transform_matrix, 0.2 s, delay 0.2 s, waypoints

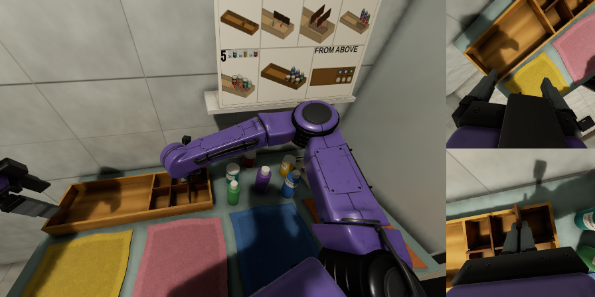R 529 -76 885, 48 -13 -87, -26 -97 0, 9. L 492 275 1013, 11 -24 -97, -90 -43 0, 94. Base. Head -25 42. Camera 126 -35 1357, 67 -31 -67, -42 -91 0
right matrix: 0.836 -0.261 0.483 0.529 -0.226 -0.965 -0.132 -0.076 0.501 0.001 -0.866 0.885; gripper: 0.009
left matrix: 0.411 -0.905 0.111 0.492 -0.874 -0.426 -0.236 0.275 0.261 0.000 -0.965 1.013; gripper: 0.094
base: 0.000 0.000 0.000
head: -0.436 0.732

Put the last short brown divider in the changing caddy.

right matrix: 0.836 -0.261 0.483 0.529 -0.225 -0.965 -0.131 -0.076 0.501 0.001 -0.866 0.878; gripper: 0.004
left matrix: 0.411 -0.905 0.112 0.492 -0.875 -0.426 -0.230 0.275 0.256 -0.003 -0.967 1.014
head: -0.426 0.734
